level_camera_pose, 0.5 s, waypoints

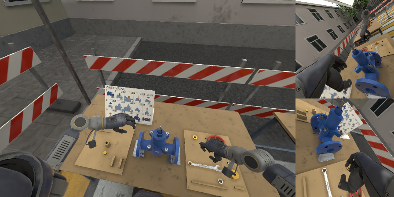R 320 642 222, 3 100 1, -52 1 85, 14, tips 17 26 106, 17 68 107, 7 44 74, -10 40 66, -21 39 59. L -102 547 320, 43 89 15, -84 45 -30, 40, tips 15 -19 124, 21 -74 125, 4 -74 125, -12 -75 122, -28 -77 109. Base. Camera 1565, 0 70 71, 100 0 0
R580660306503600501448501585014t500500500i500500500m500500500r500500500l500500500 L475637330543589515416545470040t500500500i500500500m500500500r500500500l500500500 B500500500

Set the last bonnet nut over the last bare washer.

R612672313485599494464500593015 Lt500500499
